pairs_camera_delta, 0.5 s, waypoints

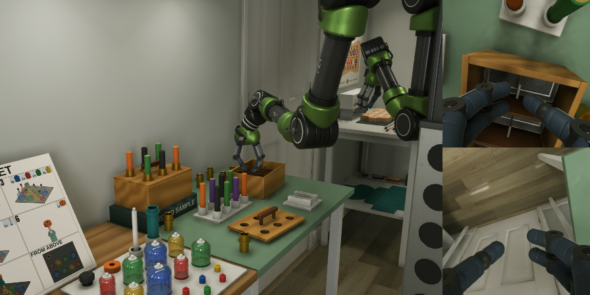R 555 -160 1719, -13 87 47, -77 21 -60, 25, tips 0 -22 145, 12 20 146, -12 21 147. L 99 71 1573, 9 97 22, -92 0 39, 14, tips 0 16 145, 12 -15 146, -12 -15 146. Base. Camera 554, 0 -97 -25

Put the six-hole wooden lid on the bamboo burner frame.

R: position x=+0 y=+0 z=-1 grip=+1 thumb thumb_x=+0 thumb_y=+0 thumb_z=+0 index index_x=+0 index_y=+0 index_z=+0 middle middle_x=+0 middle_y=+0 middle_z=+0 | L: position x=+22 y=+17 z=-171 rotation rx=+0.4 ry=+11.2 rz=+4.1 grip=+11 thumb thumb_x=+0 thumb_y=+5 thumb_z=+0 index index_x=+0 index_y=-5 index_z=+0 middle middle_x=+0 middle_y=-5 middle_z=+0 | base forward=+0 left=+0 turn_left=+0.0
